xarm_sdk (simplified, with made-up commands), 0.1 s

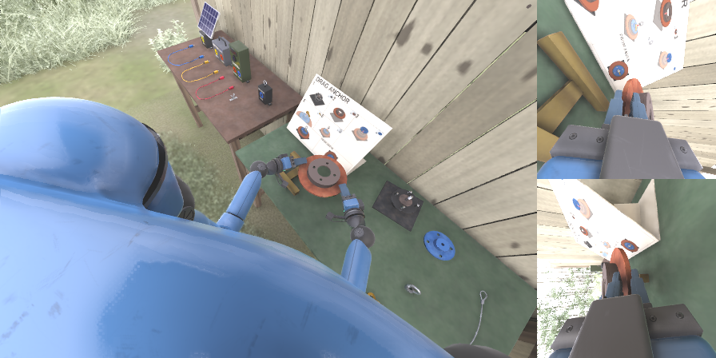R 525 -98 131, 84 44 -31, -10 -43 -90, 19. L 573 112 131, 75 -60 -28, -7 -49 87, 17. Base. Camera 90 31 831, 41 22 -88, 47 -88 0
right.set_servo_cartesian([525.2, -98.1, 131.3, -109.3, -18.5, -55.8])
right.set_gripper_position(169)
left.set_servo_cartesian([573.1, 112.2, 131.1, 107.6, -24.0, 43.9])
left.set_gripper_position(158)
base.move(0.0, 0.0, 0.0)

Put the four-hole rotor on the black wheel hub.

right.set_servo_cartesian([533.6, -133.6, 138.7, -108.9, -19.1, -51.9])
right.set_gripper_position(103)
left.set_servo_cartesian([560.2, 65.9, 139.4, 106.3, -24.3, 46.4])
left.set_gripper_position(89)
base.move(0.2, 0.1, 0.0)
